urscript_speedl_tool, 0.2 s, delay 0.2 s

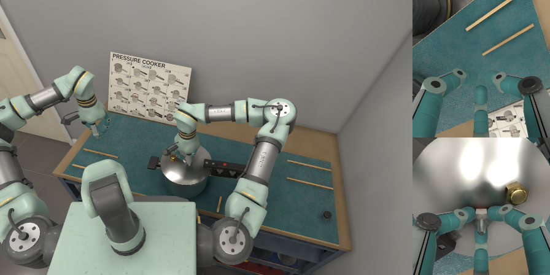R -19 808 570, 0 100 0, -21 0 98, 18, tips 0 -17 146, 15 8 146, -15 8 146. L -357 750 638, 0 100 0, -96 0 27, 13, tips 0 15 147, 12 -7 146, -13 -8 147. Base. Camera 976, 5 76 64, 100 -7 0

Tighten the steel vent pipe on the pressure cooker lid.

speedl(in_tool([-0.004, 0.003, 0.000, 0.01, -0.01, 2.06]), a=5) # right
rq_move(250) # right
set_thumb([0.000, 0.006, -0.004]) # right
set_index([-0.009, -0.005, -0.005]) # right
set_middle([0.001, -0.003, 0.000]) # right
speedl(in_tool([-0.001, -0.002, 0.000, 0.00, 0.00, 0.00]), a=5) # left
rq_move(231) # left
set_thumb([0.000, 0.000, 0.000]) # left
set_index([0.000, 0.000, 0.000]) # left
set_middle([0.000, 0.000, 0.000]) # left
set_base([0.000, 0.000, 0.00])
